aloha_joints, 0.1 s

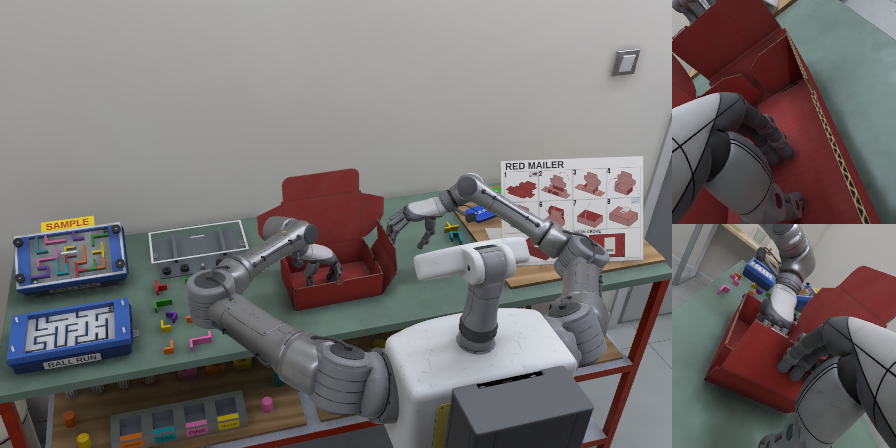R joints 60 49 -40 89 107 -63 -39, 706 -131 116, 5 30 -95, 18 94 31, 69, tips 12 8 134, 25 94 136, 6 94 136, -11 94 131. L joints 72 48 -70 88 103 -53 -33, 700 110 18, 0 0 -100, -19 98 0, 37, tips 14 -25 133, 24 -77 135, 6 -80 135, -11 -82 131. Torso joints 660. Base. Camera -761 495 1274, 79 -23 -57, -27 -96 1
[1.253, 0.842, -1.213, 1.534, 1.801, -0.928, -0.570, 0.36, 0.014, -0.025, 0.133, 0.024, -0.077, 0.135, 0.006, -0.080, 0.135, -0.011, -0.082, 0.131, 1.039, 0.860, -0.692, 1.552, 1.870, -1.101, -0.686, 0.67, 0.012, 0.008, 0.134, 0.025, 0.094, 0.136, 0.006, 0.094, 0.136, -0.011, 0.094, 0.131, 0.660, 0.000, 0.000, 0.000]

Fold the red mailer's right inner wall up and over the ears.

[1.246, 0.838, -1.218, 1.529, 1.799, -0.925, -0.575, 0.42, 0.013, -0.021, 0.134, 0.025, -0.080, 0.135, 0.006, -0.081, 0.136, -0.011, -0.081, 0.131, 1.068, 0.818, -0.713, 1.572, 1.824, -1.076, -0.618, 0.67, 0.012, 0.008, 0.135, 0.025, 0.094, 0.136, 0.007, 0.095, 0.135, -0.011, 0.094, 0.131, 0.660, 0.000, 0.000, 0.000]
